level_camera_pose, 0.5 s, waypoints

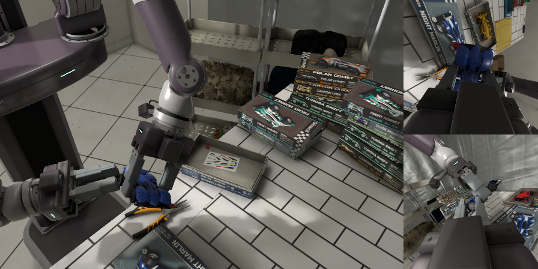R -174 479 415, 97 -16 17, 19 16 -97, 23. L -111 491 393, -38 78 -51, -80 -55 -24, 58. Camera 670, -1 67 74, 100 1 0
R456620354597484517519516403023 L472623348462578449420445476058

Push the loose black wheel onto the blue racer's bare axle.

R459621355597482514517515403013 L472623348462578449420445476048
